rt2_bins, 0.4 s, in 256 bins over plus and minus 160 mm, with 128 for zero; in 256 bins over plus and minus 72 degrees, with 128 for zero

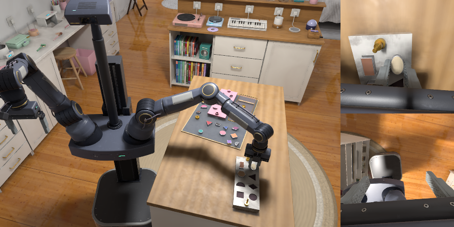R 397 -203 1284, 0 0 -100, 0 -100 0, 110. L 303 726 921, 0 0 -100, 37 93 0, 25. Base. Camera 1144 317 1983, -76 1 -65, 2 100 -1

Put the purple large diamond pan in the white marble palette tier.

0 128 128 128 128 128 128 0 128 128 130 128 128 128 162 128 128 128
